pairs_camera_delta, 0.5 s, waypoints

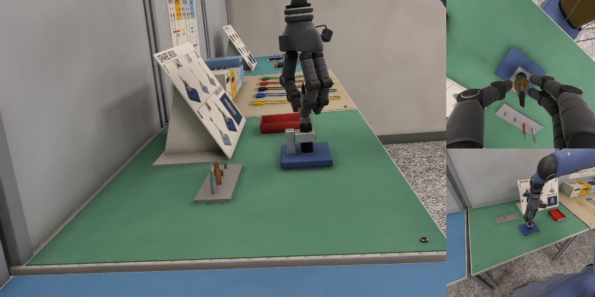R 178 -98 1082, 10 96 26, 44 19 -88, 31, tips 0 -27 176, 15 26 178, -15 26 178. Base. Camera 337, -11 -96 -26

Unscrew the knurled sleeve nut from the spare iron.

position x=+2 y=+0 z=-1 rotation rx=+5.8 ry=+53.8 rz=+14.7 grip=-1 thumb thumb_x=+0 thumb_y=+0 thumb_z=+0 index index_x=+0 index_y=+0 index_z=+0 middle middle_x=+0 middle_y=+0 middle_z=+0 | base forward=+0 left=+0 turn_left=+0.0
